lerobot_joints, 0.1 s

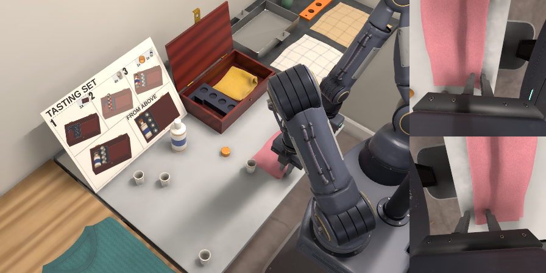R joints -8 32 6 139 -60 26 -17, 286 -145 22, 0 0 -100, 100 -3 0, 36. L joints -27 43 8 128 -49 30 -12, 293 35 22, 0 0 -100, -100 3 0, 13. Torso joints 495. Base. Camera 23 764 1149, 39 -47 -80, -76 -64 1
{"right_j1.pos": -8.2, "right_j2.pos": 32.0, "right_j3.pos": 5.7, "right_j4.pos": 138.7, "right_j5.pos": -59.8, "right_j6.pos": 26.3, "right_j7.pos": -17.1, "right_grip.pos": 33, "left_j1.pos": -27.1, "left_j2.pos": 42.6, "left_j3.pos": 7.9, "left_j4.pos": 128.2, "left_j5.pos": -48.6, "left_j6.pos": 30.1, "left_j7.pos": -11.7, "left_grip.pos": 12, "t1.pos": 495.5, "forward.pos": 0.0, "left.pos": 0.0, "turn_left.pos": 0.0}

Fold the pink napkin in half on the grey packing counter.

{"right_j1.pos": -8.7, "right_j2.pos": 31.8, "right_j3.pos": 5.4, "right_j4.pos": 139.4, "right_j5.pos": -60.2, "right_j6.pos": 25.9, "right_j7.pos": -16.3, "right_grip.pos": 36, "left_j1.pos": -27.5, "left_j2.pos": 42.5, "left_j3.pos": 7.8, "left_j4.pos": 128.8, "left_j5.pos": -48.7, "left_j6.pos": 29.8, "left_j7.pos": -11.2, "left_grip.pos": 36, "t1.pos": 495.4, "forward.pos": 0.0, "left.pos": -0.1, "turn_left.pos": 0.0}
